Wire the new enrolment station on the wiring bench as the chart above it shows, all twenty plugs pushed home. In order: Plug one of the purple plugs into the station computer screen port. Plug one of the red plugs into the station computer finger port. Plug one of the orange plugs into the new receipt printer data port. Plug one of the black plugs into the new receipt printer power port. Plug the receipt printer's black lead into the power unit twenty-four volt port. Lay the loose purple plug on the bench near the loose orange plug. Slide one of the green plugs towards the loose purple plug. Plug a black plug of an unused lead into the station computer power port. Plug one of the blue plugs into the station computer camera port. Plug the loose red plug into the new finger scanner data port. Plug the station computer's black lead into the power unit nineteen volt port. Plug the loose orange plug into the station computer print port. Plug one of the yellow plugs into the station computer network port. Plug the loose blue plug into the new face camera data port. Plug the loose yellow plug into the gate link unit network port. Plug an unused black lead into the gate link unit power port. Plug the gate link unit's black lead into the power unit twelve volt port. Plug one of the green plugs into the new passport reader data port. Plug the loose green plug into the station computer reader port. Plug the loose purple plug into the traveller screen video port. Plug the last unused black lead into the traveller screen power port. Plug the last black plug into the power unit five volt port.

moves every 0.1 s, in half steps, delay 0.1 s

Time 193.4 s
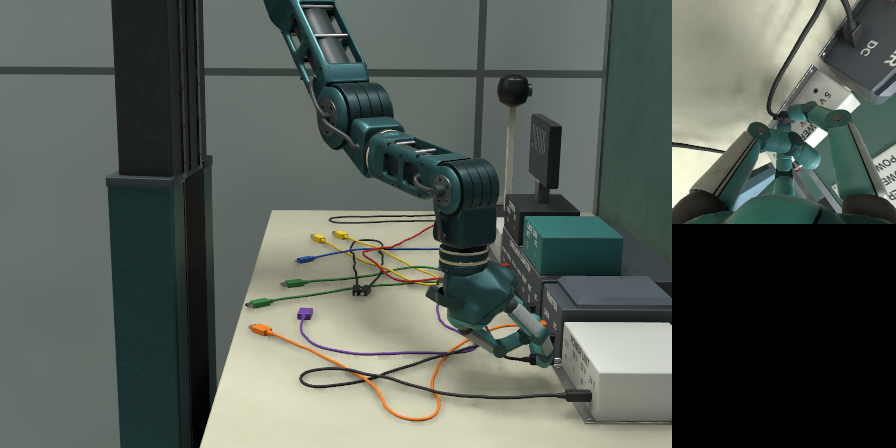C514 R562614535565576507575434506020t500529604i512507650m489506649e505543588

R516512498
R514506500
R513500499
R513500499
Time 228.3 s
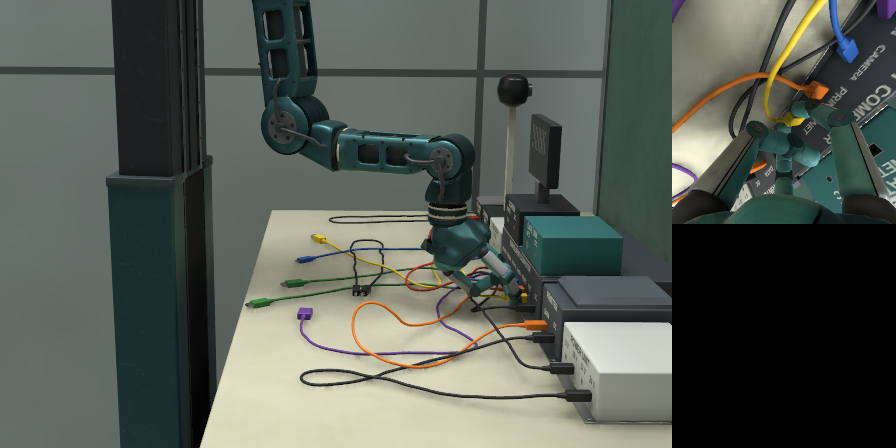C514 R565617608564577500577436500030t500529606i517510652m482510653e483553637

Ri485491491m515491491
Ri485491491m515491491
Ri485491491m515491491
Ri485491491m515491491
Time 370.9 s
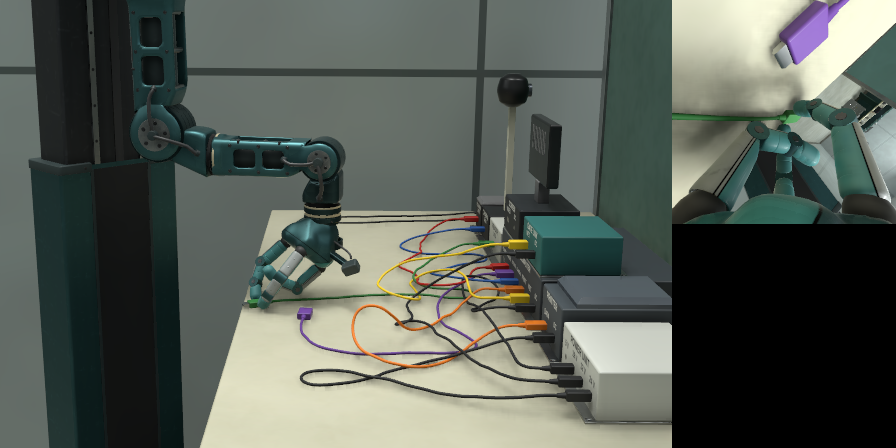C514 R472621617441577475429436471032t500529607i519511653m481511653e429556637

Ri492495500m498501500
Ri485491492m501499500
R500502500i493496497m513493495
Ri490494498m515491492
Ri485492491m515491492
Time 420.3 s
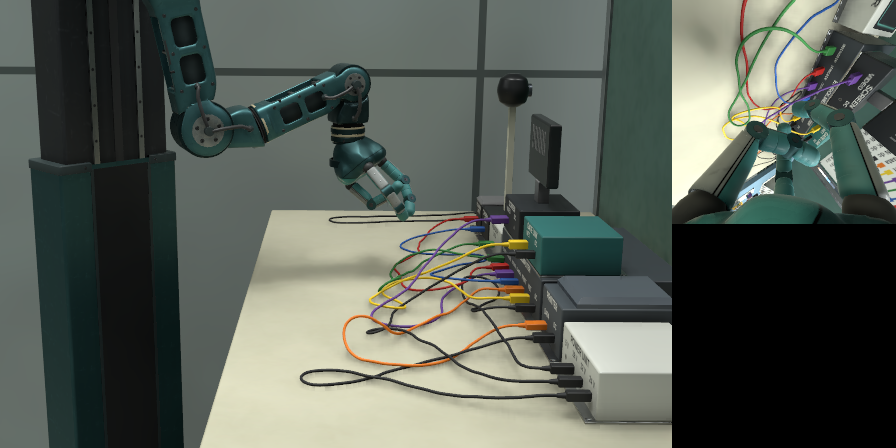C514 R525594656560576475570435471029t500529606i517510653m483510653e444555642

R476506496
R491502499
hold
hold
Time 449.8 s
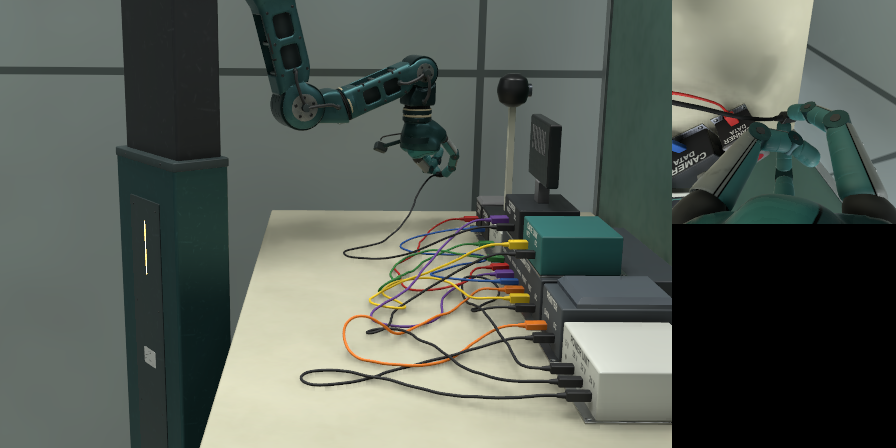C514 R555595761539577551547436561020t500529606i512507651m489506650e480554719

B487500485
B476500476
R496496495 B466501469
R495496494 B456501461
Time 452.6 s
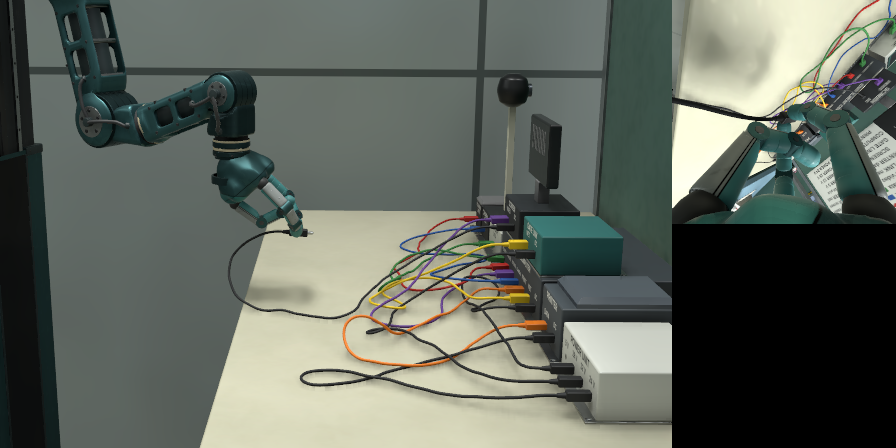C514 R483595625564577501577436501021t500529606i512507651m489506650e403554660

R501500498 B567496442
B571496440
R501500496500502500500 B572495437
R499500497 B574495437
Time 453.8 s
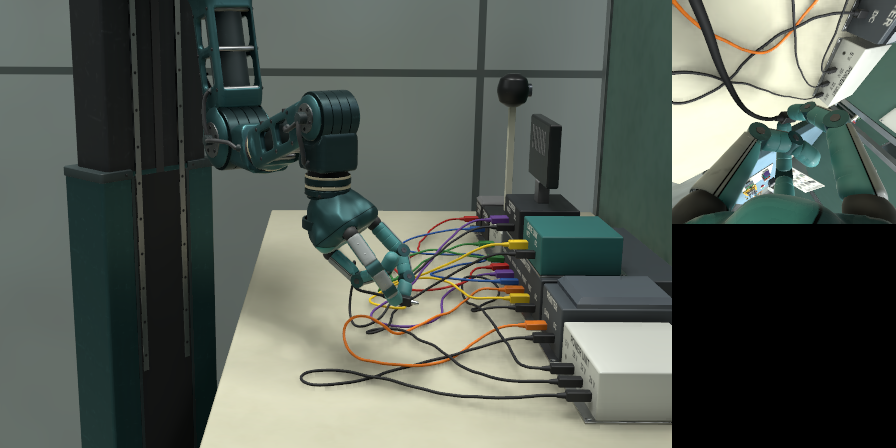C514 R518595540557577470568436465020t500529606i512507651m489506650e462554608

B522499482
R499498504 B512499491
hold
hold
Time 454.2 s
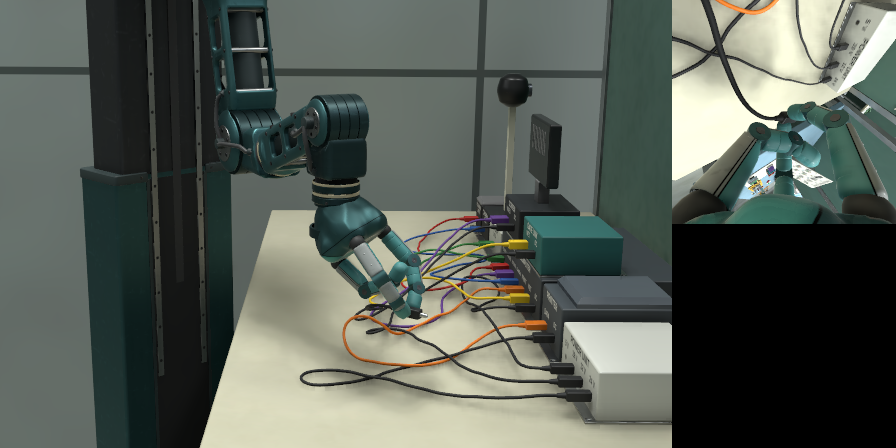C514 R519595531555577468566436461021t500529606i512507651m489506650e468554599

hold
hold
R501500498500498500500
hold
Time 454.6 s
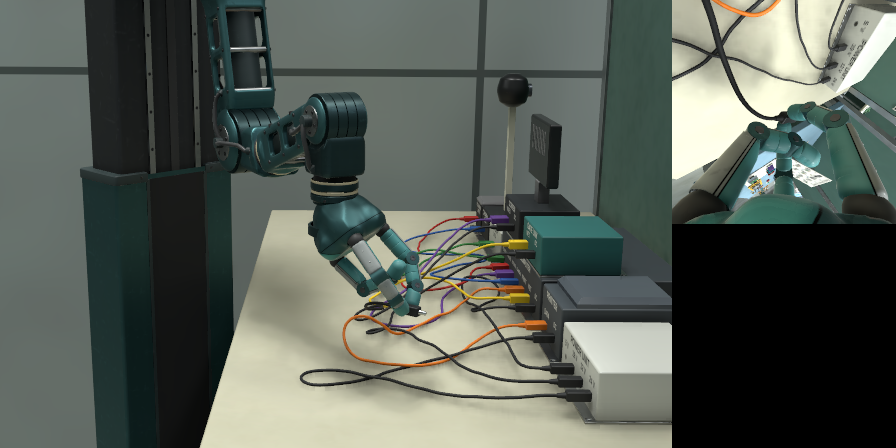C514 R519595531556577468566436462021t500529606i512507651m489506650e468554599

R500500500
hold
hold
R517500507500492500500
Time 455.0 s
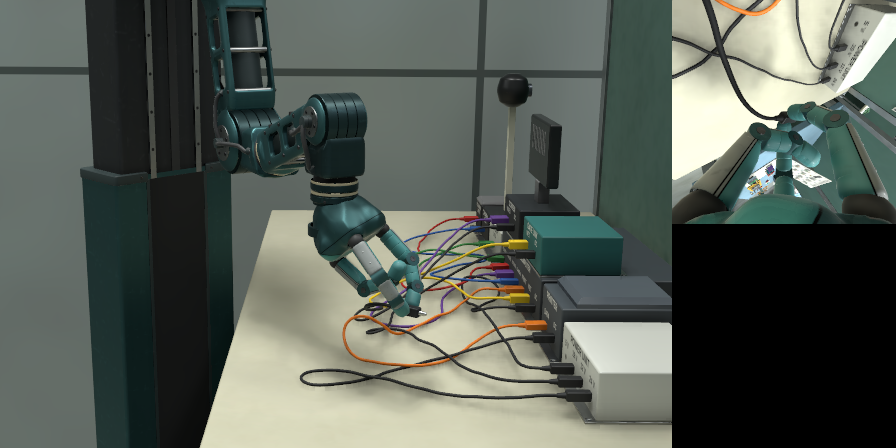C514 R519595531556577468567436462021t500529606i512507651m489506650e468554599

R537502513500482500500
R561506520501470498500
R578510524501464498500
R593514527503462499500
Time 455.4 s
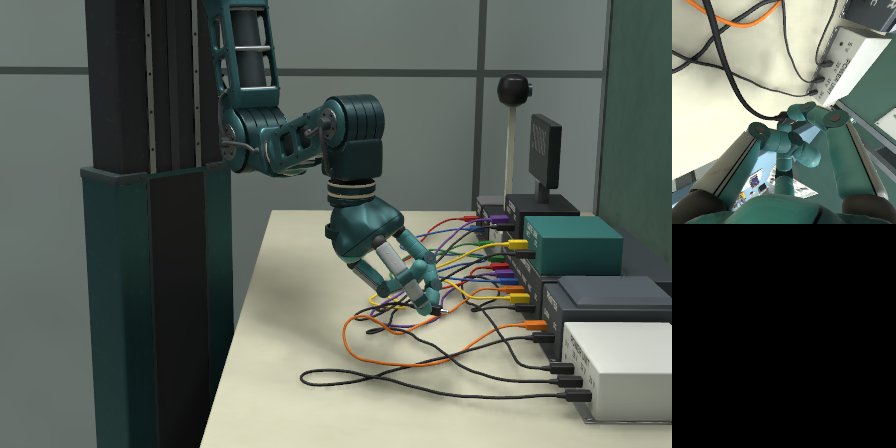C514 R528596535560576477571435472021t500529606i512507651m489506650e470554598

R600518527503462499500
R597522525501466498500
R586524520501472498500
R569522516501478498500
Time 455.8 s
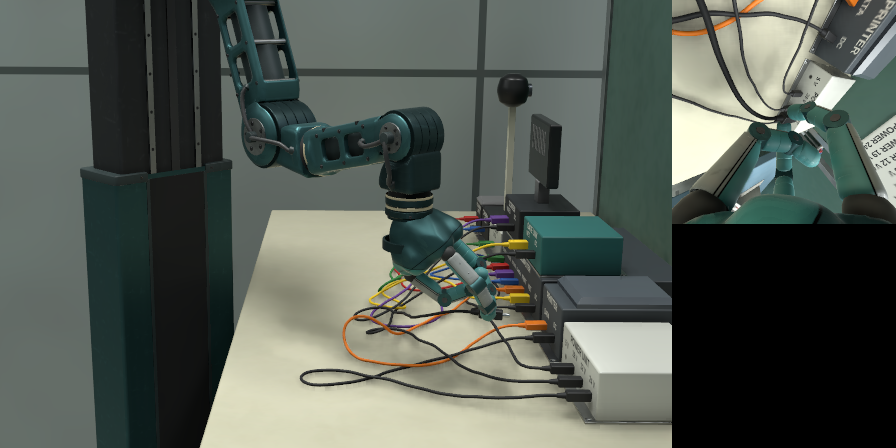C514 R547600540564576494576435490020t500529606i512507651m489506650e479551592

R557520512501484498500
R542518509500490500500
R530512506500494500500
R516506501
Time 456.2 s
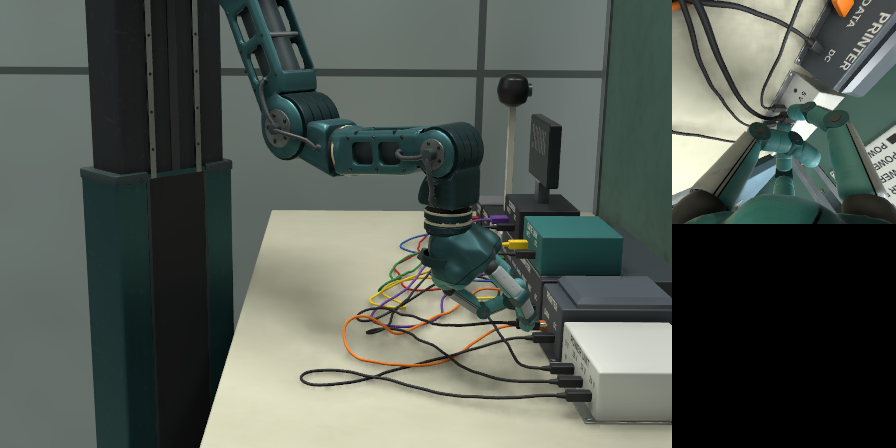C514 R559604543565576501576435497021t500529606i512507651m489506650e487547588

hold
hold
hold
R501516506500498500500
R503532509
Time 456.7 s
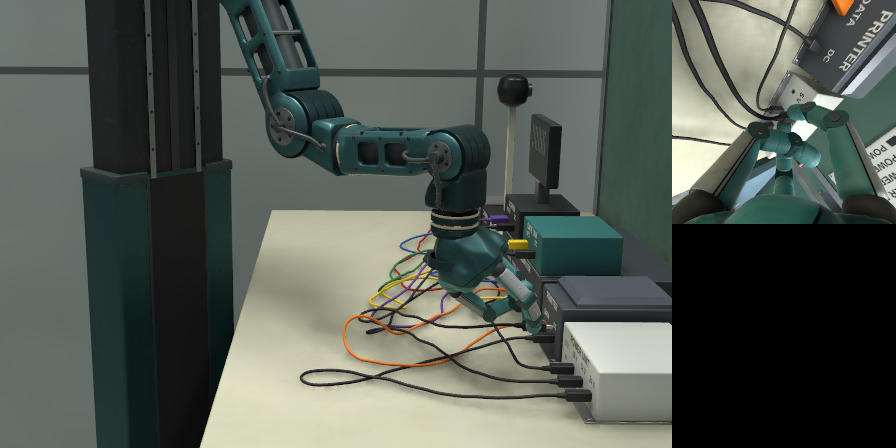C514 R560604543565576501576435498021t500529606i512507651m489506650e488546587

R505542513499498502500
R508542513
R512536508
R514526505
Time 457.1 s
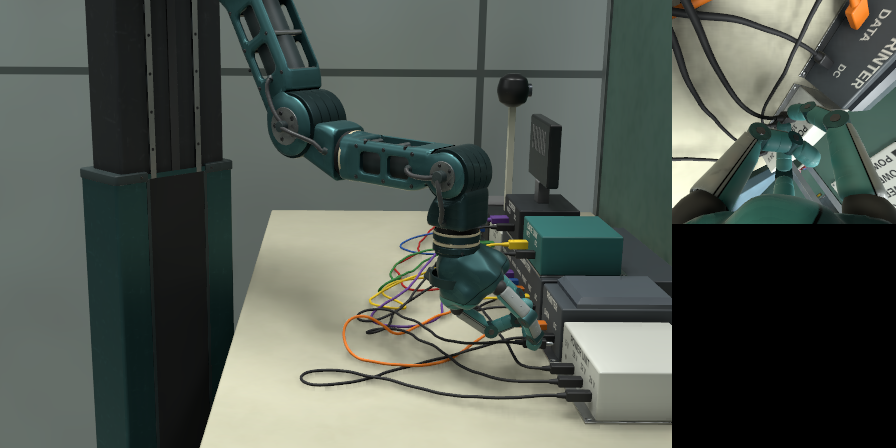C514 R561612545565576502576435499021t500529606i512507651m489506650e489546588

R516514501
R514508500
hold
R503500499
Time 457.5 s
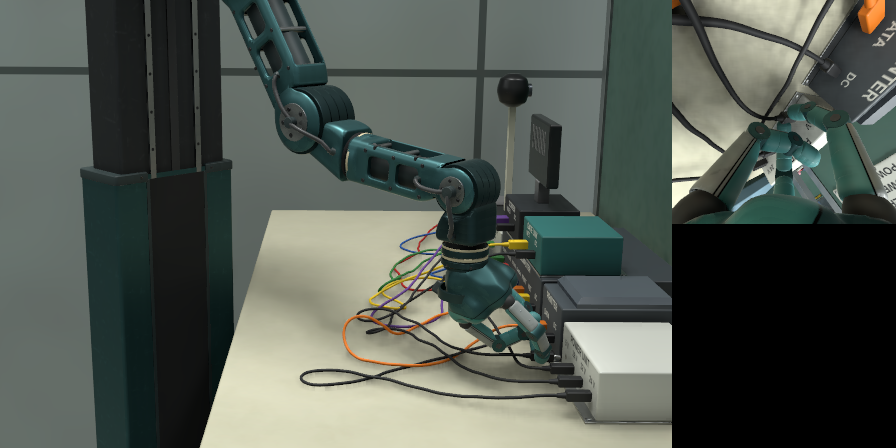C514 R564616546565576502576435499021t500529606i512507651m489506650e492544587

hold
hold
R504500501
R509500501
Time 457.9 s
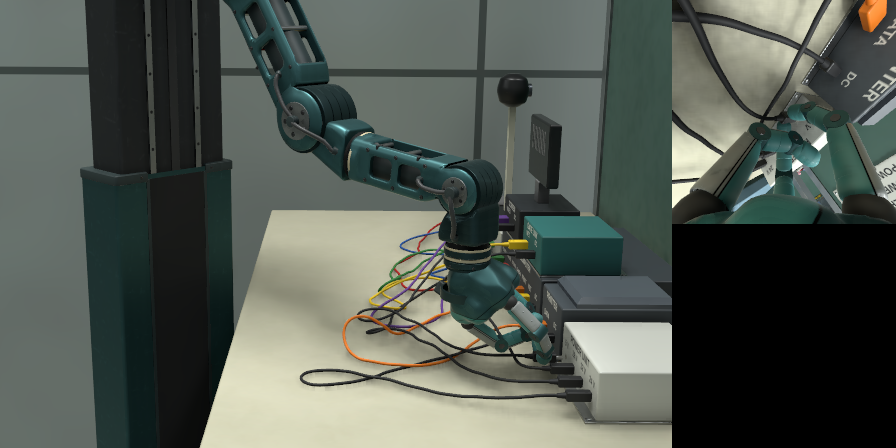C514 R564616546565576502576435499020t500529606i512507651m489506650e492544586

R510498500
R509500501
R510500500
R513498499
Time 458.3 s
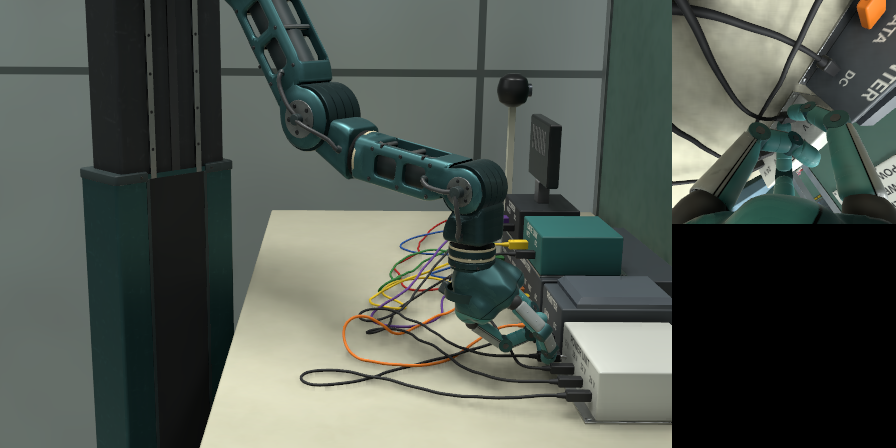C514 R566616546564576502576436499021t500529606i512507650m489506649e493543586

hold
R510500500
hold
hold
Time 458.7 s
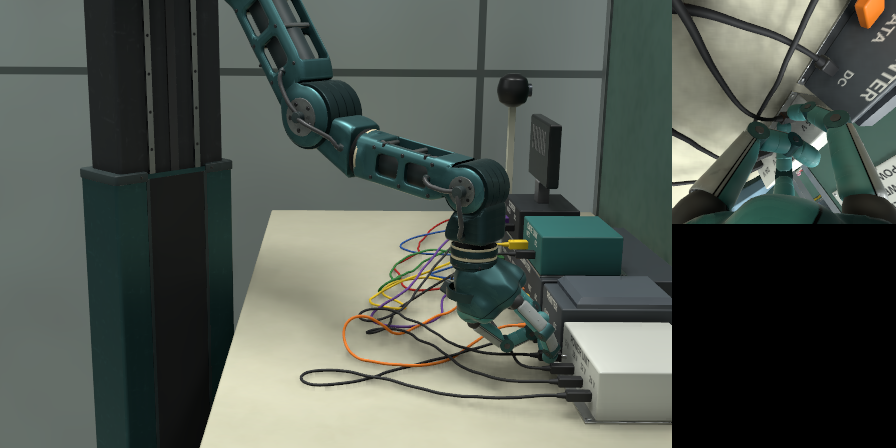C514 R566616546564576502576436499020t500529606i512507650m489506649e494543585

hold
hold
R516500498
R523500499
R526500498
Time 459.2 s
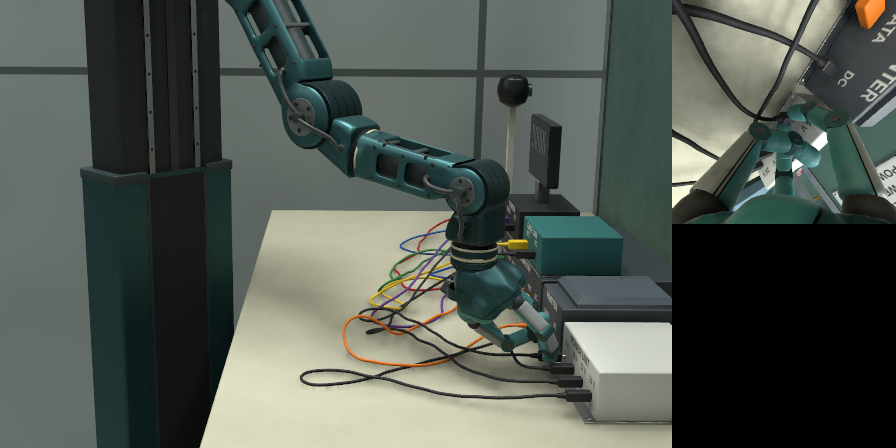C514 R567616546564577502577436499020t500529606i512507650m489506649e495542585

R527498499
R529498500
R526500501t500500501
hold
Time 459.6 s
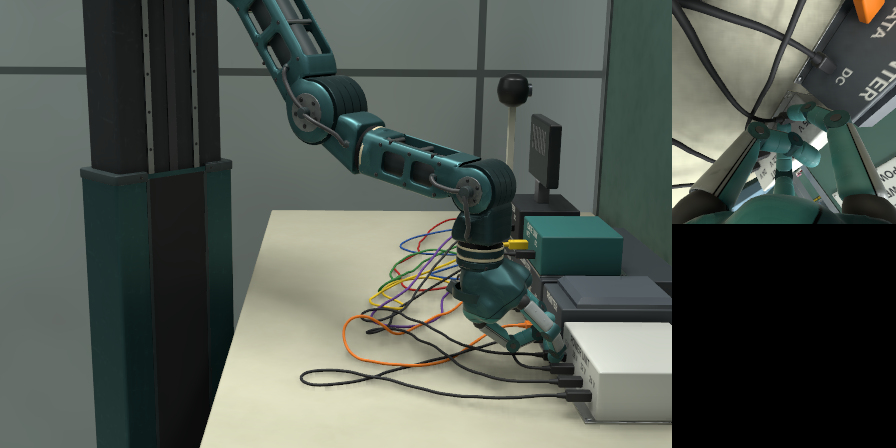C514 R568616546564577502577436499020t500529606i511507650m489506649e497541584

hold
Rt500500498
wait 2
R517498500
R512498501
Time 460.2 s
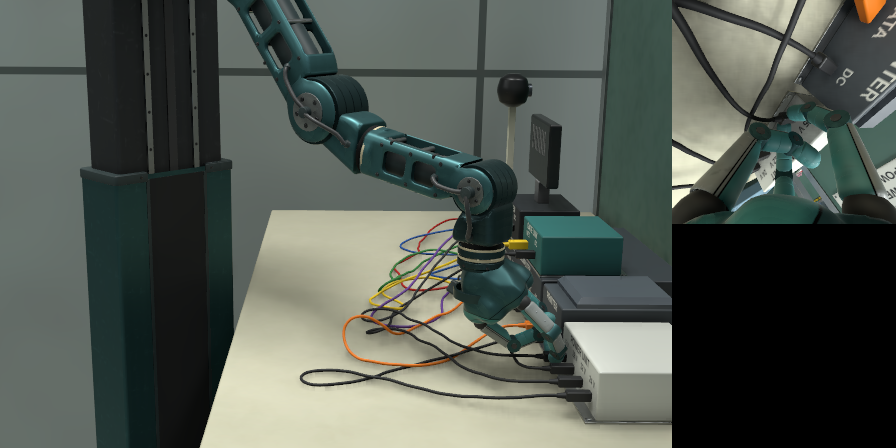C514 R569616546564577502577436499020t500529605i511507649m489506649e497541584

R507498500
R503498499
R502498501
hold
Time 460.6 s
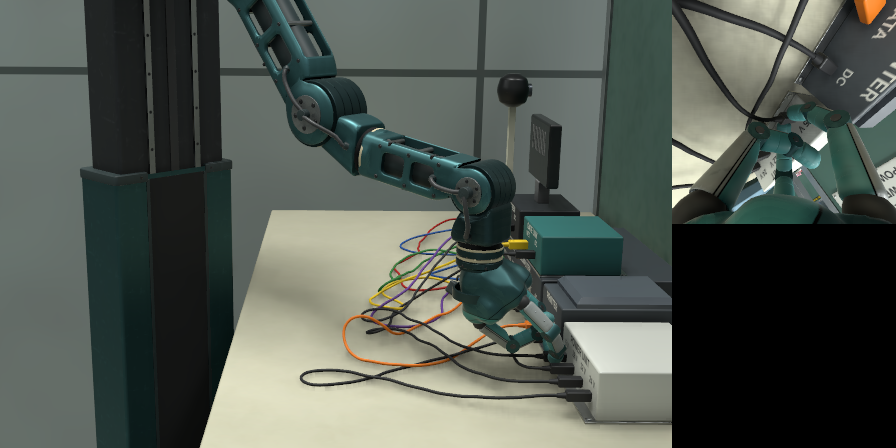C514 R568616546564576502577436499020t500529604i511507650m489506649e496542585

hold
hold
Rt500499499i502501499m498501498
Ri507504499m493504499
Ri507504499m493504499
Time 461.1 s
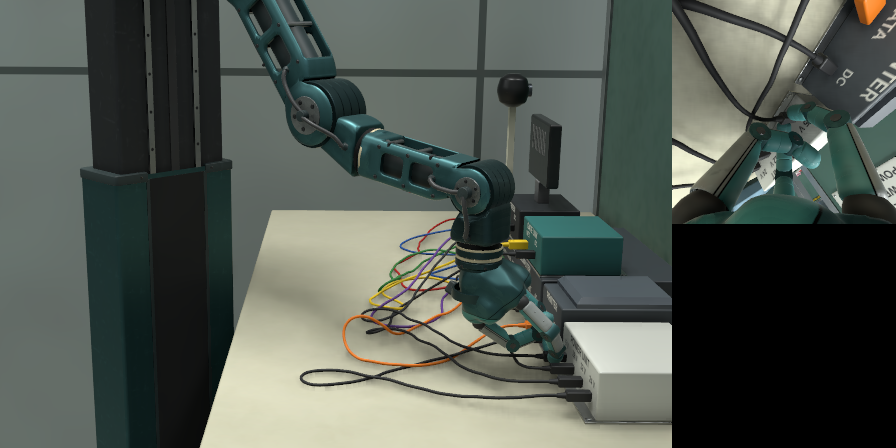C514 R568616546564576502576436499021t500529604i512507650m488507649e496542585

Ri507504498m493504498
R498500499t500501501i504502502m495503502
Ri500500503m499501503
Rt500501502i497498502m504498502
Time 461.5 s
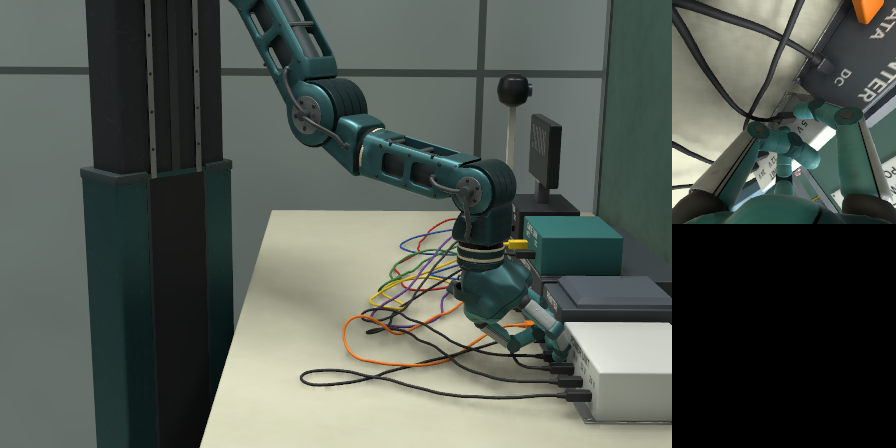C514 R569616546565576502576435499032t500528604i519511648m481511647e496542585

Rt500501502i497499502m504498502
Rm502499502
Rt500500501
hold
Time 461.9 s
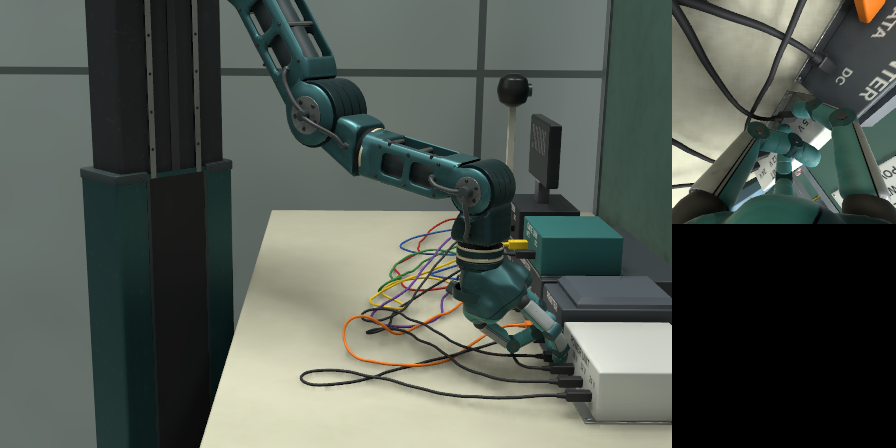C514 R568616546565576502576435499030t500530606i517510652m483510651e496542585

hold
R496490499
R490478500
R478466500
R466456501
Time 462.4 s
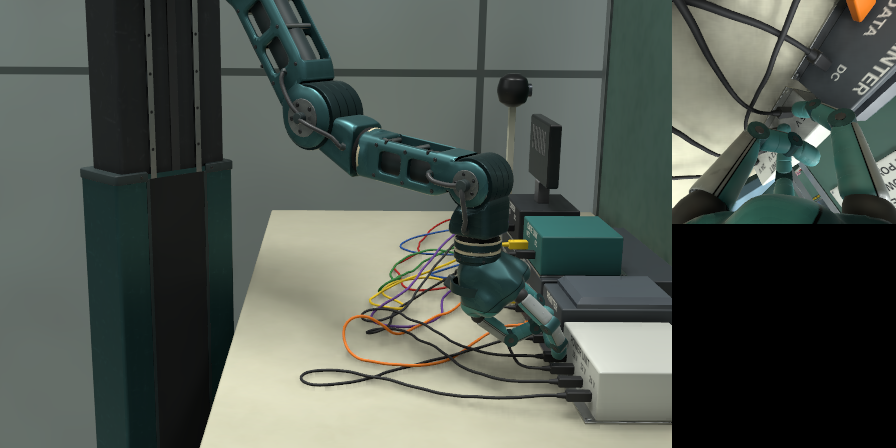C514 R567613546565576502576435499030t500530607i517510652m482510652e494543586

R450444500
R437438500
R435440499
R441446501
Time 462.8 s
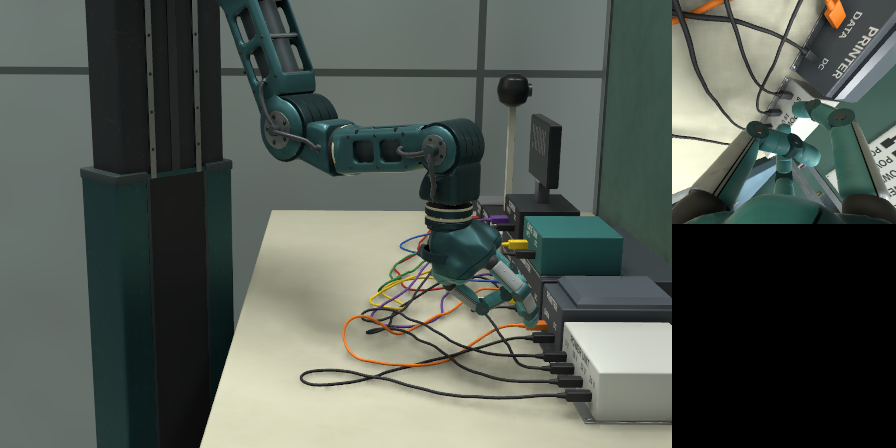C514 R556601546565576501576435499030t500530606i517510652m482510652e486548590

R451454501
R458462501
R468472500
R478480500
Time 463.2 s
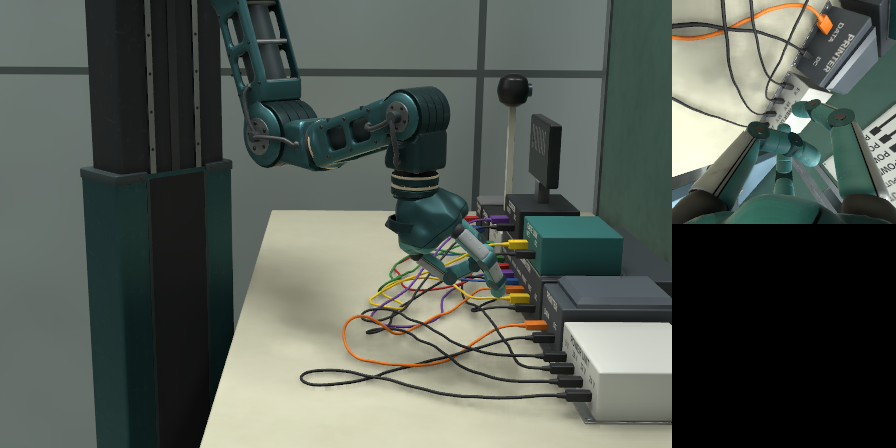C514 R546592546565576501576435499030t500530606i517510652m482510652e480550593

R490490500
R497496501
hold
hold
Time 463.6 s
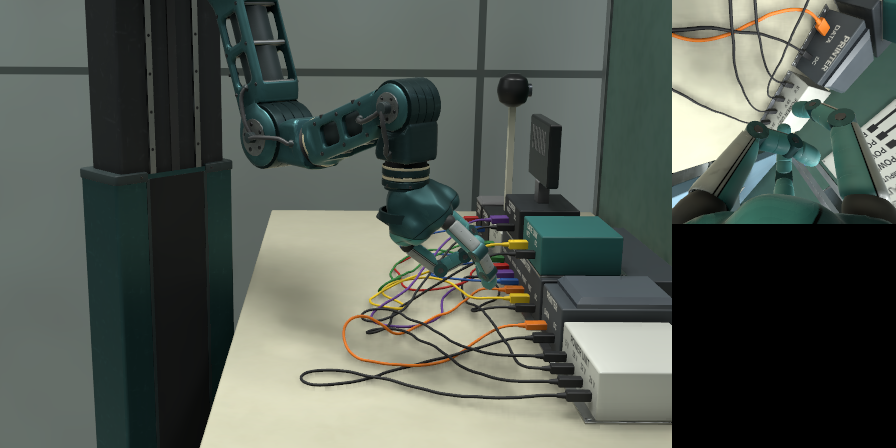C514 R544590546565576502576435499030t500530607i517510652m482510652e478551593

hold
hold
hold
hold
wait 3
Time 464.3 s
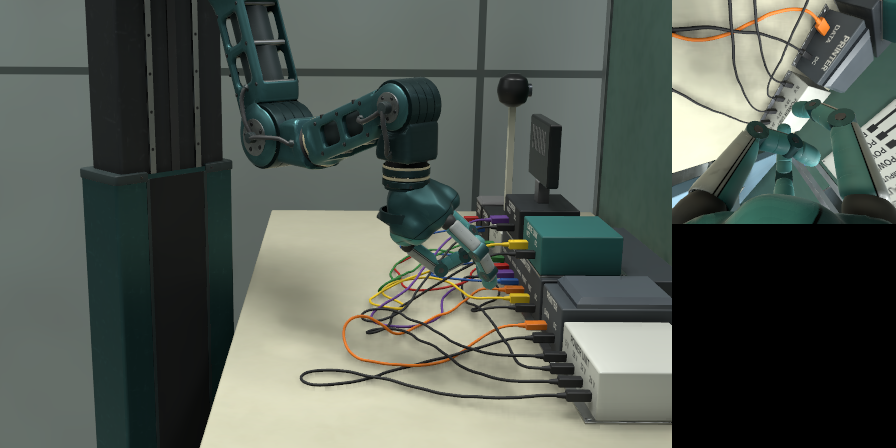C514 R545590546565576502576435499030t500530607i517510652m482510652e478551593

hold
hold
hold
hold
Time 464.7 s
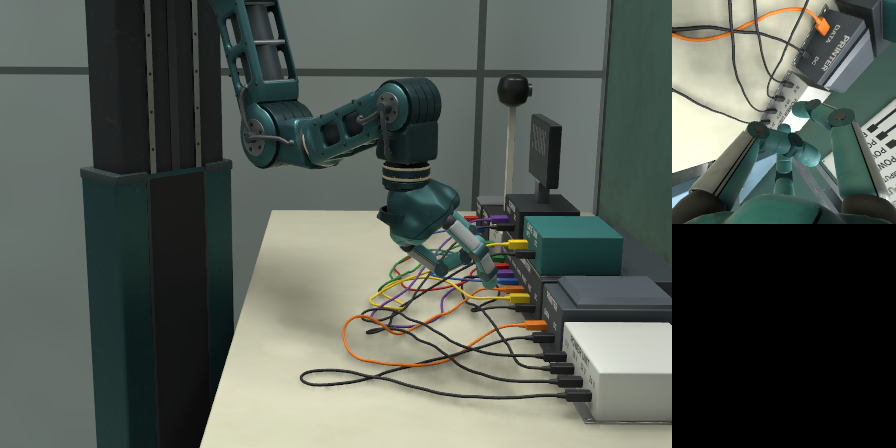C514 R544590546565576502576435499030t500530606i517510652m482510652e478551593

hold
hold
hold
hold
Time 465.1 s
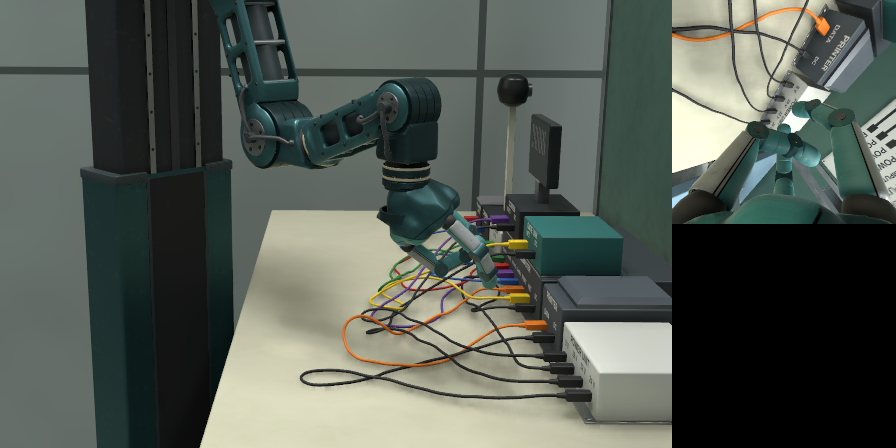C514 R544590546565576502576435499030t500530606i517510652m482510652e478551593

done
